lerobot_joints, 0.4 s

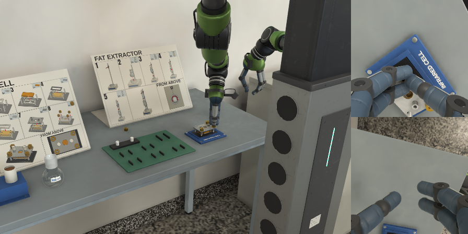R joints 20 -18 106 28 -58 132, 388 -290 142, 0 0 -100, -95 -32 0, 20, tips 0 -19 146, 12 18 146, -12 18 146. L joints -46 21 45 3 -106 4, 359 -72 57, 1 0 -100, -75 66 -1, 0, tips 0 3 143, 12 -5 145, -12 -6 145. Torso joints 803. Base. Camera -678 854 681, 75 -53 -40, -57 -82 2
{"right_j1.pos": 20.5, "right_j2.pos": -18.5, "right_j3.pos": 106.1, "right_j4.pos": 28.3, "right_j5.pos": -58.0, "right_j6.pos": 132.0, "right_grip.pos": 16, "right_thumb_x.pos": 0.0, "right_thumb_y.pos": -19.0, "right_thumb_z.pos": 145.5, "right_index_x.pos": 11.5, "right_index_y.pos": 17.9, "right_index_z.pos": 146.4, "right_middle_x.pos": -11.5, "right_middle_y.pos": 17.8, "right_middle_z.pos": 146.3, "left_j1.pos": -45.6, "left_j2.pos": 21.5, "left_j3.pos": 45.4, "left_j4.pos": 2.9, "left_j5.pos": -106.3, "left_j6.pos": 4.3, "left_grip.pos": 0, "left_thumb_x.pos": 0.0, "left_thumb_y.pos": 3.2, "left_thumb_z.pos": 143.3, "left_index_x.pos": 11.5, "left_index_y.pos": -5.3, "left_index_z.pos": 145.1, "left_middle_x.pos": -11.5, "left_middle_y.pos": -6.1, "left_middle_z.pos": 145.2, "t1.pos": 803.4, "forward.pos": 0.0, "left.pos": 0.0, "turn_left.pos": 0.0}

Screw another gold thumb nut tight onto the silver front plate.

{"right_j1.pos": 20.5, "right_j2.pos": -18.4, "right_j3.pos": 106.2, "right_j4.pos": 28.3, "right_j5.pos": -58.1, "right_j6.pos": 132.0, "right_grip.pos": 16, "right_thumb_x.pos": 0.0, "right_thumb_y.pos": -19.1, "right_thumb_z.pos": 145.5, "right_index_x.pos": 11.5, "right_index_y.pos": 18.6, "right_index_z.pos": 146.9, "right_middle_x.pos": -11.5, "right_middle_y.pos": 17.9, "right_middle_z.pos": 146.3, "left_j1.pos": -53.5, "left_j2.pos": 16.7, "left_j3.pos": 52.2, "left_j4.pos": -29.1, "left_j5.pos": -97.0, "left_j6.pos": -44.9, "left_grip.pos": 0, "left_thumb_x.pos": 0.0, "left_thumb_y.pos": -1.0, "left_thumb_z.pos": 141.9, "left_index_x.pos": 11.5, "left_index_y.pos": -2.9, "left_index_z.pos": 144.3, "left_middle_x.pos": -11.5, "left_middle_y.pos": -2.3, "left_middle_z.pos": 143.6, "t1.pos": 803.0, "forward.pos": 0.0, "left.pos": 0.0, "turn_left.pos": 0.0}
